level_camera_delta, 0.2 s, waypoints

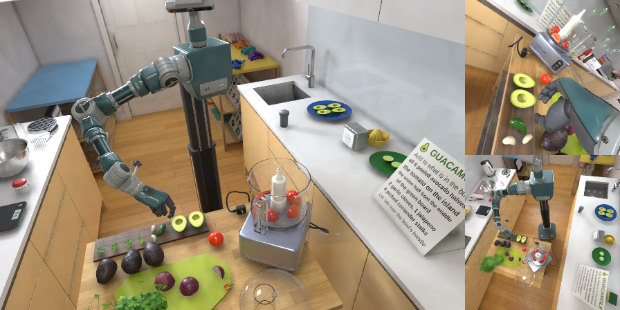R -312 785 793, 8 100 -3, 99 -9 -15, 30, tips 15 25 124, 24 69 125, 6 69 125, -10 40 66, -21 39 60. Base. Camera 886, -4 56 83, 100 7 0

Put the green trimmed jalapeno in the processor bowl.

R488500503501519505503t500498500i500501500m500501500r500500499l500500500 B500500500
